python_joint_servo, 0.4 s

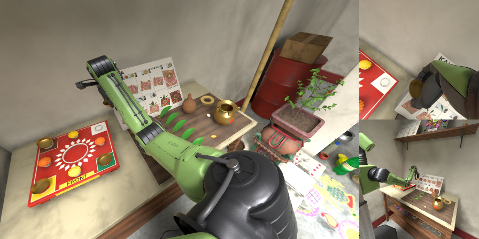R joints 55 9 79 -98 8, 689 -251 950, 0 -1 -100, 97 -24 0, 45, tips 15 14 124, 23 74 126, 6 74 125, -10 43 56. Torso joints 593. Base. Head -50 45. Camera 103 -62 1351, 46 -54 -71, -77 -64 0
arm.servo_j([0.961, 0.164, 1.381, -1.708, 0.138])
arm.gripper.move(0.045)
arm.move_thumb(0.015, 0.014, 0.124)
arm.move_index(0.023, 0.074, 0.126)
arm.move_middle(0.006, 0.074, 0.125)
arm.move_ring(-0.010, 0.043, 0.056)
torso.move(0.593)
base.move(0.000, 0.000, 0.000)
head.move(-0.872, 0.784)

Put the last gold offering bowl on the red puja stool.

arm.servo_j([0.942, 0.042, 1.124, -1.430, 0.044])
arm.gripper.move(0.030)
arm.move_thumb(0.015, 0.026, 0.123)
arm.move_index(0.023, 0.068, 0.125)
arm.move_middle(0.006, 0.068, 0.124)
